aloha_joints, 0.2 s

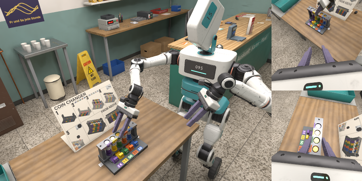R joints 93 24 -95 67 -116 64 56, 733 -181 138, 61 -6 -79, -10 -99 0, 45. L joints 80 45 -53 106 -95 86 8, 528 128 245, 39 -43 -82, -75 -66 -1, 45. Torso joints 310. Base. Camera 1215 419 878, -63 -57 -53, -64 76 -6
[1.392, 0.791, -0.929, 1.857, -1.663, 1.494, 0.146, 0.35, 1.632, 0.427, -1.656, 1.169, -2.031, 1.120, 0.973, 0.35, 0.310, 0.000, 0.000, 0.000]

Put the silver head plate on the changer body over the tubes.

[1.392, 0.791, -0.929, 1.856, -1.663, 1.494, 0.146, 0.35, 1.630, 0.427, -1.657, 1.168, -2.031, 1.119, 0.972, 0.46, 0.310, 0.000, 0.000, 0.000]
